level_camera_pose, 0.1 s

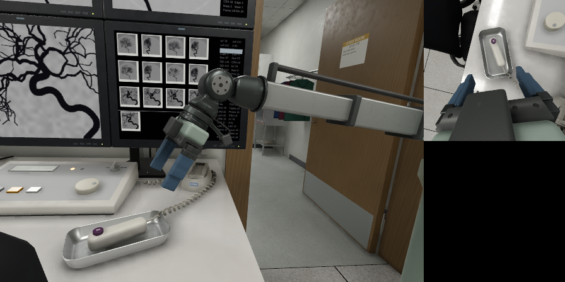R -99 160 428, -49 86 -18, -46 -8 88, 94. Camera 315, 1 20 98, 100 -4 0
R475540357451586482454492588094

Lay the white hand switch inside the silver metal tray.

done
